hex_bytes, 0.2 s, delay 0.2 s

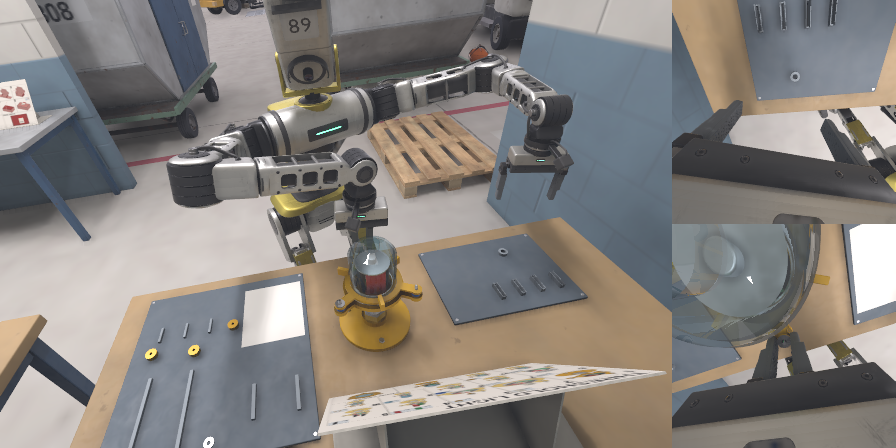R 11 524 562, 0 100 0, -100 0 -2, 18. L 423 498 681, 0 100 0, -99 0 15, 110. Base. Camera 676, -6 63 78, 100 10 0

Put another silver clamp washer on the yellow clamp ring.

800800800800800800B4F800800800800800800000800800800
